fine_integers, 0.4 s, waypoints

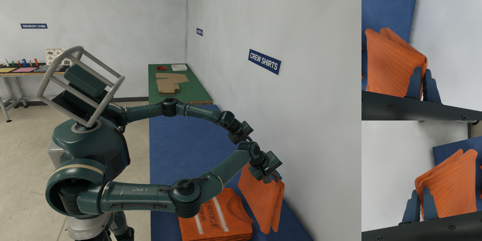R 751 -121 1163, 70 2 -72, -72 -3 -70, 8. L 746 119 1165, 70 2 -72, 72 1 70, 7. Base. Camera 285 -693 1756, 11 87 -47, 99 -12 1
75117,-12086,116317,-17998,17342,-7166,800,74602,11899,116460,17545,17918,7385,659,0,0,0

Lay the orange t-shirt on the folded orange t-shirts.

61486,-12479,108322,-19573,18947,-5107,726,60977,11444,108409,19058,19512,5291,0,1,-1,0
